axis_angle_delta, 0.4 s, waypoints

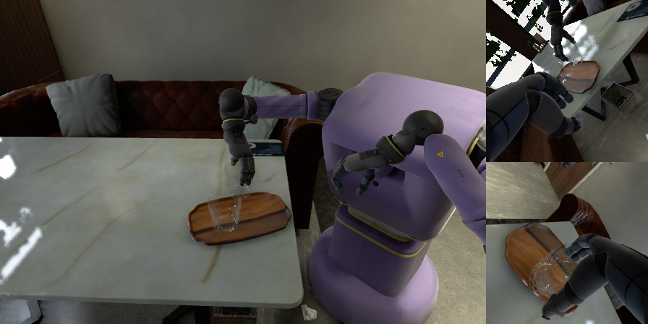R 644 -227 112, 17 -7 -98, 37 93 0, 83, tips 18 -14 103, 26 87 106, 7 87 106. L 545 57 159, 10 -1 -99, -56 82 -7, 28, tips 17 -18 106, 26 -62 106, 7 -62 106. Camera 1122 317 596, -57 -63 -53, -74 68 -1

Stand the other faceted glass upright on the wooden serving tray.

right position: -0.6 5.0 -2.6; rotation: 0.03 -0.02 1.00 9.3; gripper: 6.9; thumb: -0.5 1.4 0.2; index: 0.0 -3.0 -0.3; middle: 0.1 -1.9 0.1
left position: 0.0 0.0 -0.1; rotation: -0.22 -0.97 0.07 0.2; gripper: 2.8; thumb: 0.0 0.0 0.0; index: 0.0 0.0 0.1; middle: 0.0 0.0 0.1
